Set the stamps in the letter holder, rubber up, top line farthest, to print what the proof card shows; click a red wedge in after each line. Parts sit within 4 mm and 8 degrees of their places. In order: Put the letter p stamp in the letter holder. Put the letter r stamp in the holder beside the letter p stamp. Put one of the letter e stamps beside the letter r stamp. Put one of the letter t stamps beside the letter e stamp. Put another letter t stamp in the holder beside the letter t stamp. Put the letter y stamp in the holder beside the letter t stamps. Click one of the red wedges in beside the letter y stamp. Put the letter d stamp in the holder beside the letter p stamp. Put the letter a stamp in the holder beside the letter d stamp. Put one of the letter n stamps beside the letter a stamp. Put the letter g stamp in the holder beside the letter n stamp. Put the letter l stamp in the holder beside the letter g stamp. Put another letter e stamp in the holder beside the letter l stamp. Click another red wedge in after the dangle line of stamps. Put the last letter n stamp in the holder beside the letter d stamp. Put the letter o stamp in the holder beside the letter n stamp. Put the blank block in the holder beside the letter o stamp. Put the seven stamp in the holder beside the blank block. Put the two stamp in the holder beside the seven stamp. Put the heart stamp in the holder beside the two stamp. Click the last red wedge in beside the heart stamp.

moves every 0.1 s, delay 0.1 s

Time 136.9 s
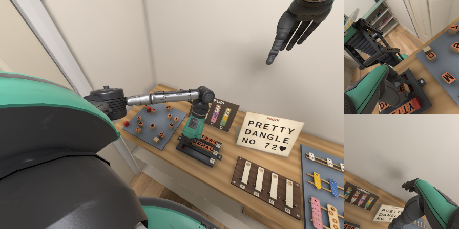C548 R572539345500600499561500580096t515488623i521606624m504606625r487607622l472604602e594508249 L518631334509598515551483584010t515471624i515437625m507455563r490457556l478458551e451568327 E537546

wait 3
L500501500
L501503501499500501500
L502505501
L502505500
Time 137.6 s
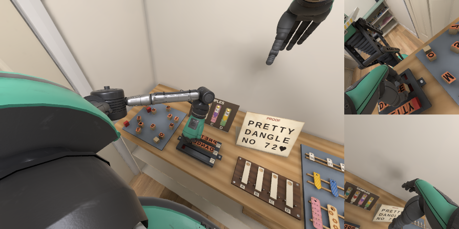C548 R572539345500600499561500580096t515488623i521606624m504606625r487607622l472604602e594508249 L518632334508599514551484584010t515471624i515437625m507455563r490457556l478458551e452569327 E537546

L501504499
L500503498499499501500
L500503498497499502500
L502503500494500503500
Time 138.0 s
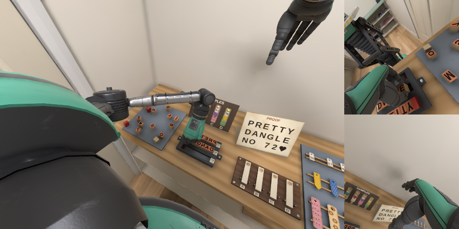C548 R572539345500600499561500580096t515488623i521606624m504606625r487607622l472604602e594508249 L519633334508599513551485585010t515471624i515437625m507455563r490457556l478458551e453569327 E537546

L503504501492500504500t500486496e516499502
L503505502492500505500e519495503
L503505502492500505500e519494503
hold
